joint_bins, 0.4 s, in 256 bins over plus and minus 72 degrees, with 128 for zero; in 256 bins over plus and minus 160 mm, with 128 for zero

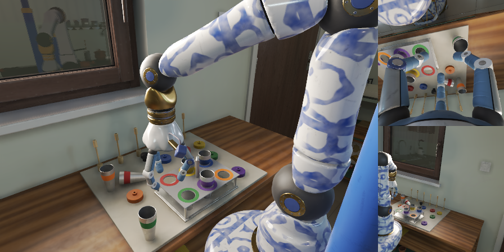R joints -8 -7 22 125 3 62 -20, 316 155 176, 0 -1 -100, 66 75 -1, 56, tips 0 -36 147, 31 18 146, -31 18 147. Torso joints 430. Base. Camera -76 410 522, 69 -59 -42, -65 -76 0

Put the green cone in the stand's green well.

120 140 137 126 122 119 136 101 128 128 128 128 128 128 128 128 128 128 128 128 128
